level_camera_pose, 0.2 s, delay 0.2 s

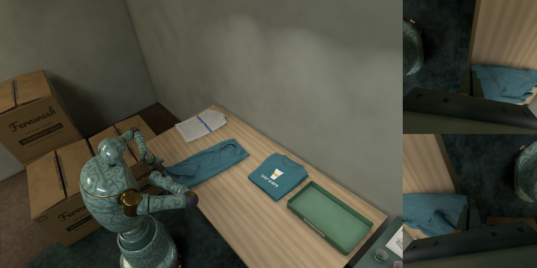R -392 1372 978, 35 91 21, -78 40 -48, 4. L -487 1372 1174, 34 91 22, 78 -40 48, 4. Base. Camera 1428, -10 67 74, 99 14 0
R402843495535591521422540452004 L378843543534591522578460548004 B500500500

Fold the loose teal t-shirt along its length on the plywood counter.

R402843494535591521422541452002 L378843543535591522578459548003 B411504501
